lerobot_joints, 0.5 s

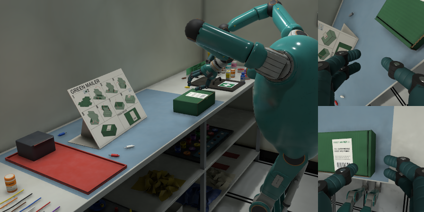R joints 126 77 -124 105 -63 44 -55, 513 -252 204, 28 25 -93, 6 -97 -24, 40, tips 0 -29 146, 12 28 147, -12 28 147. L joints 119 41 -104 128 -125 82 -28, 454 58 188, 71 10 -69, -57 -50 -65, 32, tips 0 25 146, 12 -24 147, -12 -24 147. Torso joints 480. Base. Camera -324 1592 709, 51 -79 -34, -85 -53 -4
{"right_j1.pos": 126.4, "right_j2.pos": 77.2, "right_j3.pos": -124.2, "right_j4.pos": 104.7, "right_j5.pos": -63.2, "right_j6.pos": 44.4, "right_j7.pos": -55.0, "right_grip.pos": 32, "right_thumb_x.pos": 0.0, "right_thumb_y.pos": -29.3, "right_thumb_z.pos": 145.8, "right_index_x.pos": 11.5, "right_index_y.pos": 27.8, "right_index_z.pos": 146.8, "right_middle_x.pos": -11.5, "right_middle_y.pos": 27.9, "right_middle_z.pos": 146.6, "left_j1.pos": 119.0, "left_j2.pos": 40.7, "left_j3.pos": -103.7, "left_j4.pos": 128.0, "left_j5.pos": -124.5, "left_j6.pos": 82.4, "left_j7.pos": -27.6, "left_grip.pos": 25, "left_thumb_x.pos": 0.0, "left_thumb_y.pos": 24.9, "left_thumb_z.pos": 145.6, "left_index_x.pos": 11.5, "left_index_y.pos": -23.6, "left_index_z.pos": 146.6, "left_middle_x.pos": -11.5, "left_middle_y.pos": -23.9, "left_middle_z.pos": 146.7, "t1.pos": 480.2, "forward.pos": 0.0, "left.pos": 0.0, "turn_left.pos": 0.0}

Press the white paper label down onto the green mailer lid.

{"done": true}
